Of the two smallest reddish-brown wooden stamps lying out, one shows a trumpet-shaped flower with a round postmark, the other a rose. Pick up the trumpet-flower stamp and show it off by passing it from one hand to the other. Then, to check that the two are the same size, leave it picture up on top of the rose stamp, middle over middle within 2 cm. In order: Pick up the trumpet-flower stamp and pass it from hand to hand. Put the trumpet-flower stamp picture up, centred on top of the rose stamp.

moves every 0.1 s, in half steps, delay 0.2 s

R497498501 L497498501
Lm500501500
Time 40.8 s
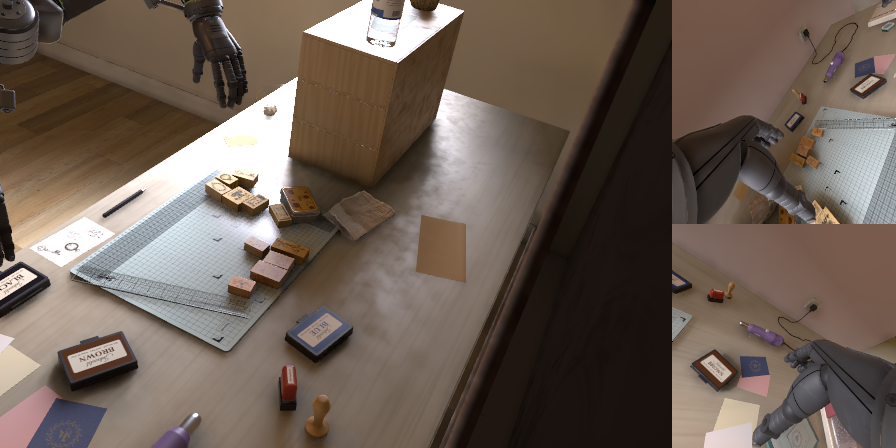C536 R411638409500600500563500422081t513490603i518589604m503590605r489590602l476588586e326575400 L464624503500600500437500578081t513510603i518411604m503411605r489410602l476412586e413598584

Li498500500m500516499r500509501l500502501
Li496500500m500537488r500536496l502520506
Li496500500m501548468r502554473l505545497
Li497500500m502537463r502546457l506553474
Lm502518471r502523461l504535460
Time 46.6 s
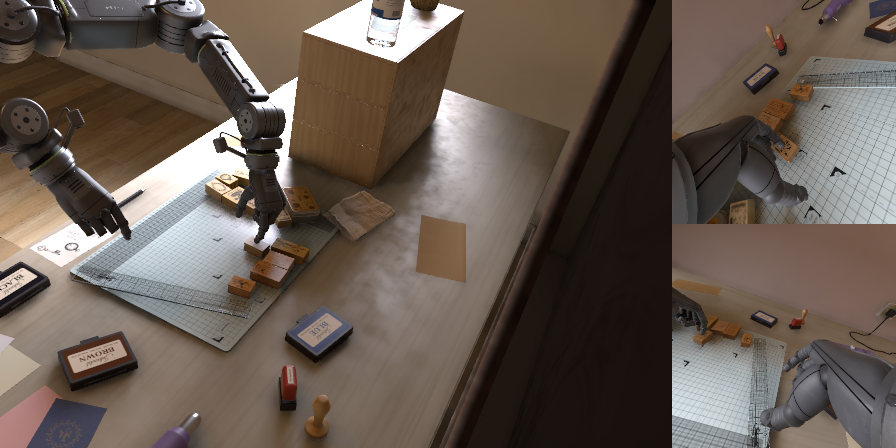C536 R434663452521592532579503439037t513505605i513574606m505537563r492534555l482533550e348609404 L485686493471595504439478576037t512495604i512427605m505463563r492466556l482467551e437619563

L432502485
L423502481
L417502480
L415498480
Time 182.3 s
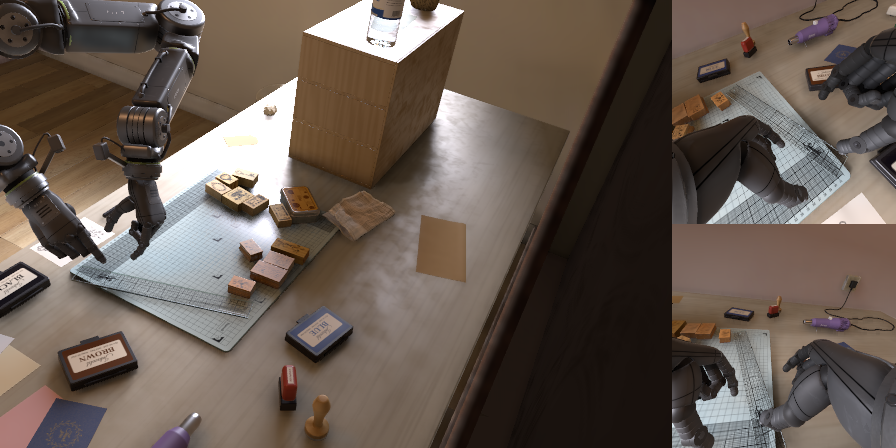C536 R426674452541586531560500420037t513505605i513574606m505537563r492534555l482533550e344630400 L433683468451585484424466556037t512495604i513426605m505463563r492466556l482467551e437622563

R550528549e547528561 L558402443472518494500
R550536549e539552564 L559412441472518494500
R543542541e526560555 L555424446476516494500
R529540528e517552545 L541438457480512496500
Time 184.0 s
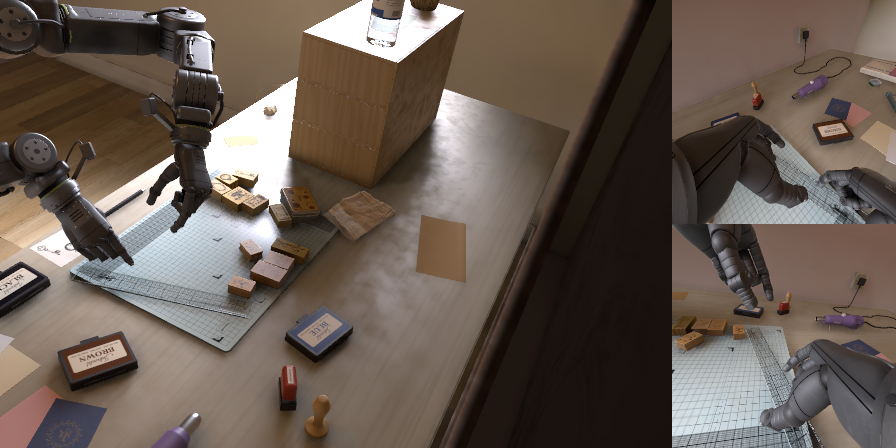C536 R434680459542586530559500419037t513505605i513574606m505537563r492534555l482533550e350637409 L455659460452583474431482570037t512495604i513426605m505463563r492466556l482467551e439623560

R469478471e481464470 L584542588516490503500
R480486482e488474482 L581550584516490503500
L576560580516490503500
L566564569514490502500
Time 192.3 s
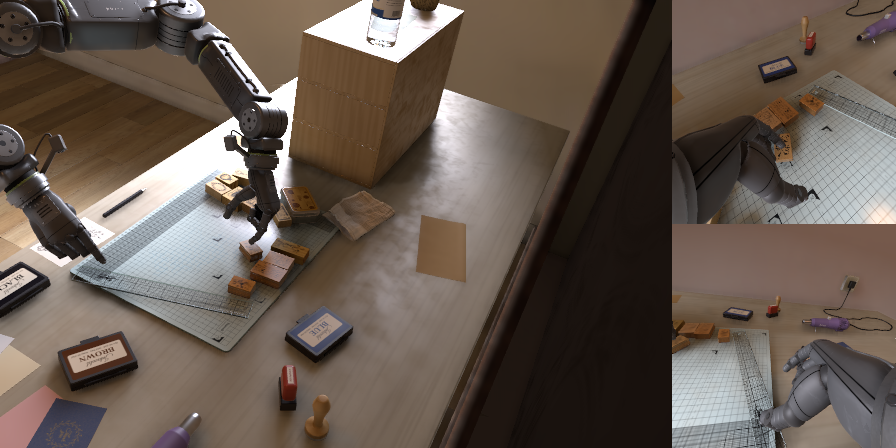C536 R426675452541586530559500419037t513505605i513574606m505537563r492534555l482533550e344630401 L482685488450585484424466556037t512495604i512427605m505463563r492466556l482467551e437620563

L488504497
L478504495i500499500
L464502488
L448502483
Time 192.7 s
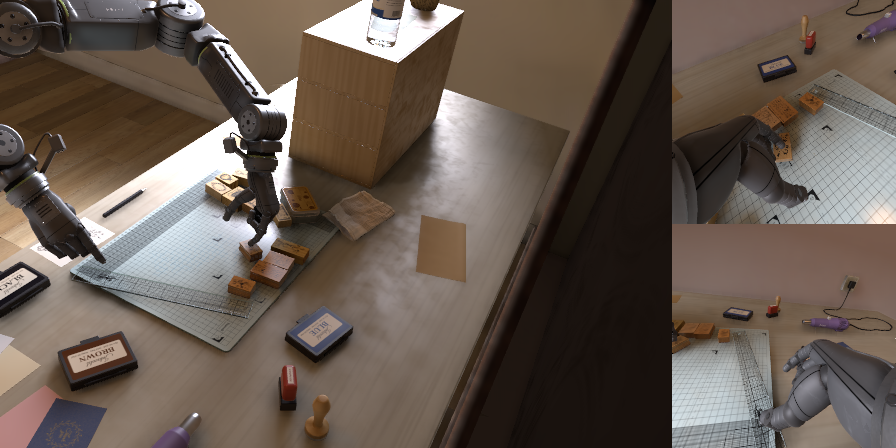C536 R426675452541586530559500419037t513505605i513574606m505537563r492534555l482533550e344630401 L482685488451585483424467556037t512495604i512427605m505463563r492466556l482467551e437621563

L434502477i500498500
L425504473
L419498470i500499500
L417496470i500501500
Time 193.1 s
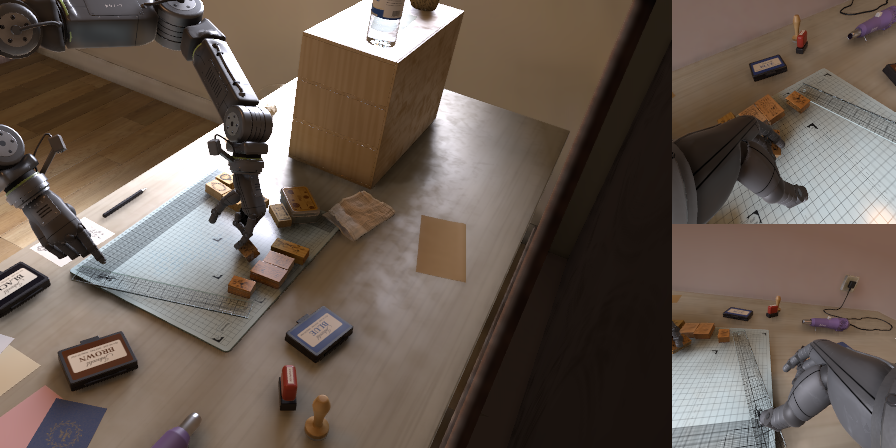C536 R426675452541586530559500419037t513505605i513574606m505537563r492534555l482533550e344630401 L474686485451585484424467556037t512495604i513426605m505463563r492466556l482467551e437618564

L417496470i500501500
L417498470
L417498470
L417498470
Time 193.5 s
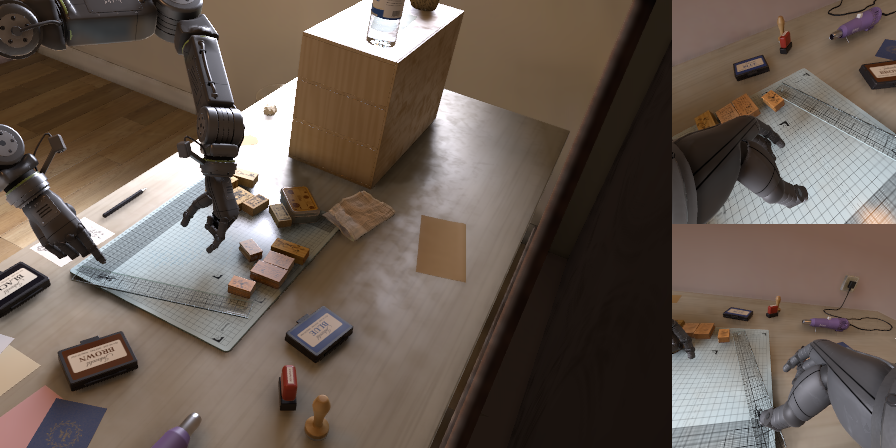C536 R426675452541586530559500419037t513505605i513574606m505537563r492534555l482533550e344630401 L462686480451585484424466555037t512495604i513426605m505463563r492466556l482467551e436615565

L417498470
L417498470
L417498470
L419498470
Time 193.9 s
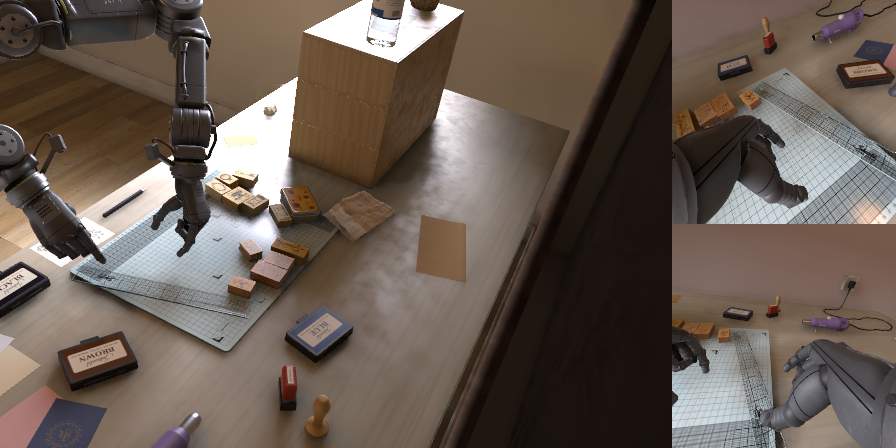C536 R426675452541586530559500419037t513505605i513574606m505537563r492534555l482533550e344630401 L450686475450585484424466555037t512495604i513426605m505463563r492466556l482467551e436615565

L425498471
L436498476
L451498482
L464494486
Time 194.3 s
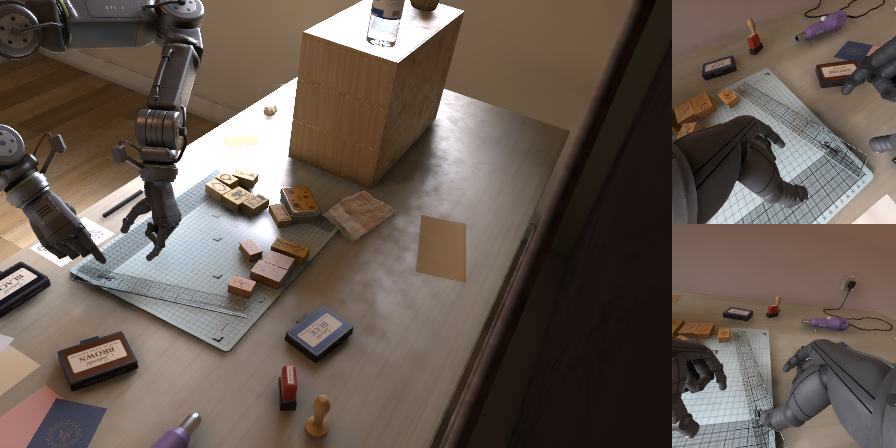C536 R426675452541586530559500419037t513505605i513574606m505537563r492534555l482533550e344630401 L438686471450585484424466556037t512495604i513426605m505463563r492466556l482467551e437619564

L478478490
R499500502 L493456490
R509502510e513492510 L513426482492506499500
R521506522e523492521 L531406470484512497500
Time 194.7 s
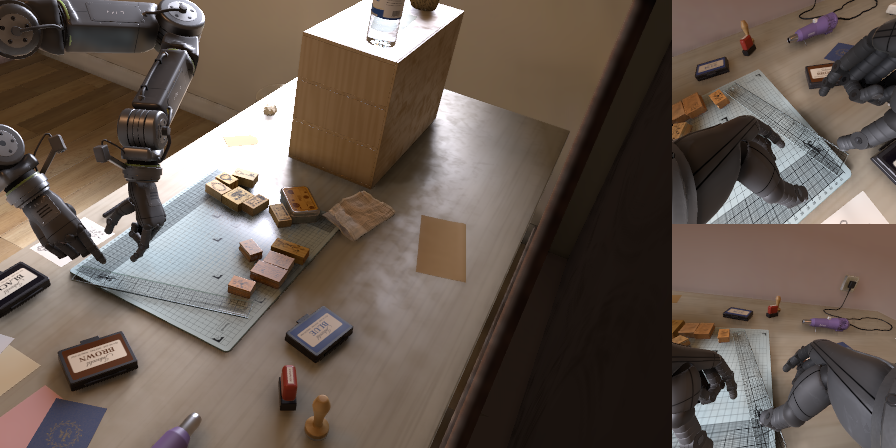C536 R426675452541586530559500419037t513505605i513574606m505537563r492534555l482533550e344630401 L433685468450585484424466556037t512495604i513426605m505463563r492466556l482467551e437622563

R536516538e535510540 L549398454476516496500
R549526548e541530556 L558400443472518494500
R549536548e537550560 L559412441472518494500
R543542541501500498500e526558555 L555424446475516493500
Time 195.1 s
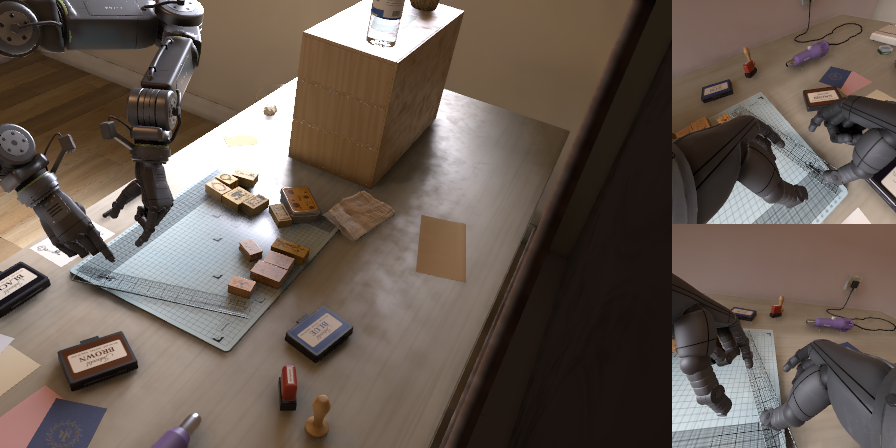C536 R430676455541586530559500419037t513505605i513574606m505537563r492534555l482533550e347629404 L438671463451585480427472562037t512495604i513426605m505463563r492466556l482467551e438620563

R528540530e514552541 L541440457480512496500
R516534518 L529452469485508495500
R507522510
L506484492
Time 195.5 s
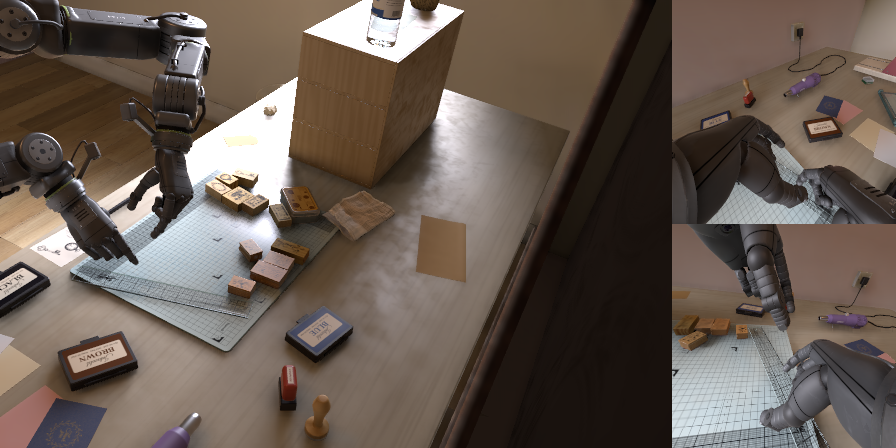C536 R437683461541586531559500419037t513505605i513574606m505537563r492534555l482533550e352637412 L447660455451583474432483571037t512495604i513426605m505463563r492466556l482467551e439626558

L501492498498502499500
L498496499
hold
hold
